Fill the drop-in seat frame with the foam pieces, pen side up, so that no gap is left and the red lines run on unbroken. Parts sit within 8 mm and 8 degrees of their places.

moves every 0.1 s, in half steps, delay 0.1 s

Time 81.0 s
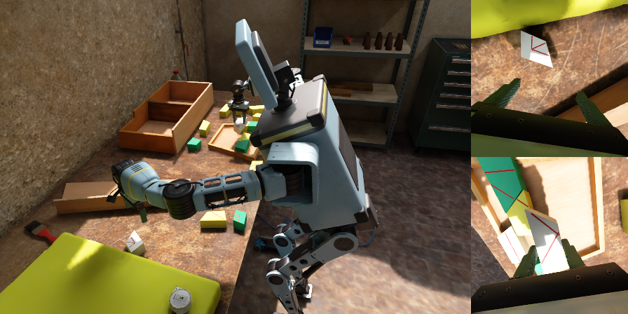C534 R500726670502600500407502535049e572652650 L395722480500600500428500569110e455662431

hold
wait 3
R498510501
R498520501499500502500
R500528500
R502530499
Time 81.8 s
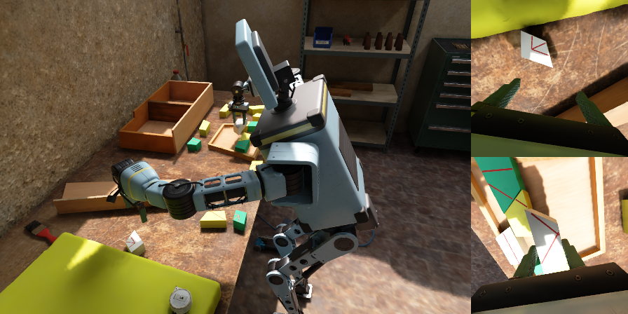C534 R500728670502600500406501535049e571653650 L395722480500600500428500569110e455661431

R502532499500494500500
R502534501500492500500
R502532501500494500500
R502528499
R501522502500498500500
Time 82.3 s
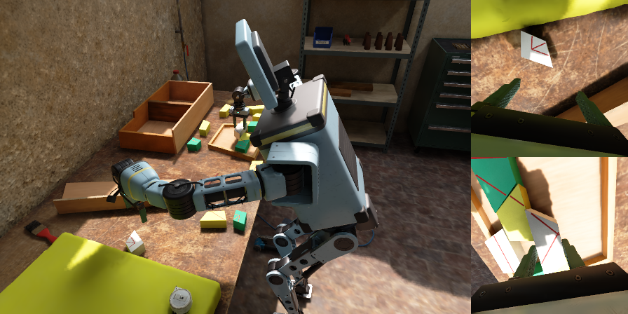C534 R501737670501600500405501531049e569654650 L395722480500600500428500569110e455661431

R499516502500496500500
R499512502
R500508500500500500511
hold
R500502500
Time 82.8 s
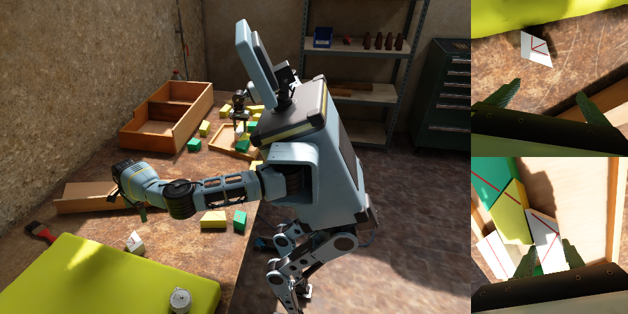C534 R501741670502600500405502530057e568655650 L395722480500600500428500569110e455661431

hold
hold
hold
R500482500
R499466498
R498464486
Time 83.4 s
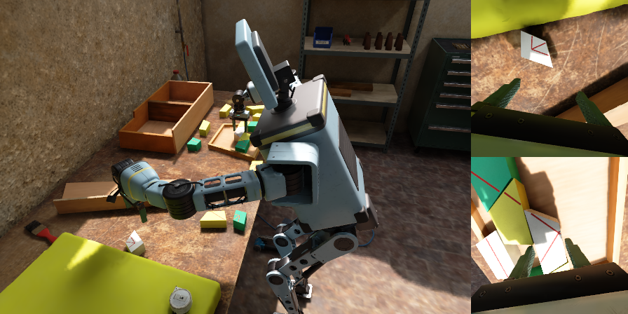C534 R501740670502600500405502530060e568655650 L395722480500600500428500569110e455662431

R494472471500498500510
R487484439
R481494408500498500500
R477500386
R476500376500498500500e475494501
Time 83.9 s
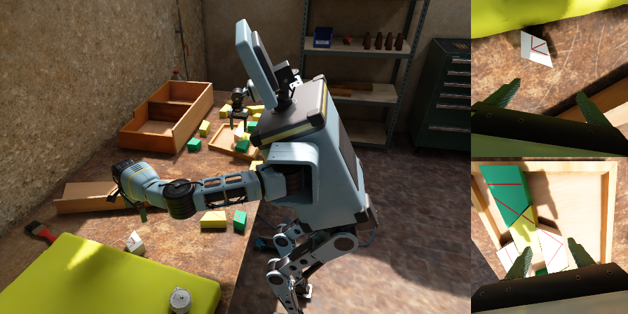C534 R498734658501600500404501529070e570654650 L395722480500600500428500569110e455661431

R479502371e465492499
R481500370500498500500e454492498
R485502371500496500500
R487500371
R489500370498498501500
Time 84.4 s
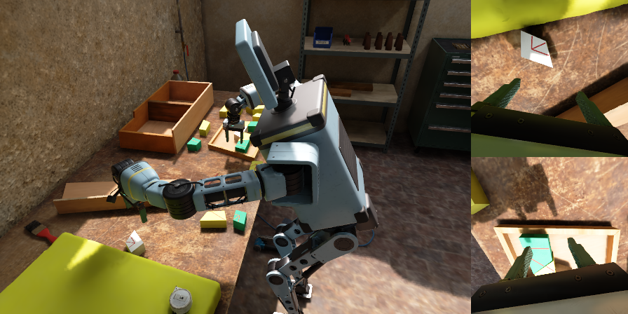C534 R492734624501600501404501527070e560653650 L395723480500600500428500569110e455662431

R491500372
R493500371498498501500e413498477
R495500371e401498465
R495500371500498500500e397502458
R500500371499498498500e396510448
